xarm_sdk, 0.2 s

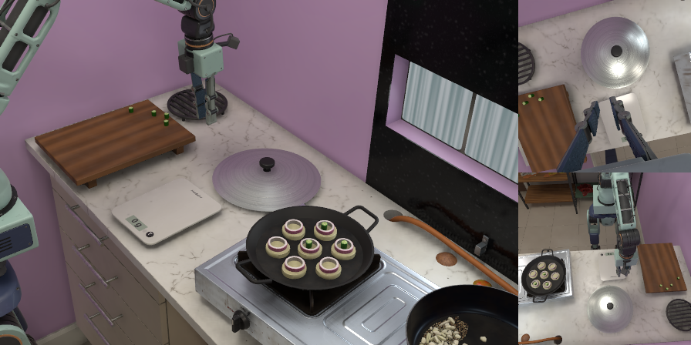R 592 45 213, 7 0 -100, 4 -100 0, 26. Base. Camera -231 -1235 1101, 50 65 -57, 80 -60 2
arm.set_servo_cartesian([591.8, 44.5, 212.6, 179.8, -3.8, 2.2])
arm.set_gripper_position(159)
base.move(0.0, 0.0, 0.0)

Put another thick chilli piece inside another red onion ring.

arm.set_servo_cartesian([590.0, 98.3, 212.5, 180.2, -3.8, 7.7])
base.move(-0.1, 0.1, 0.0)
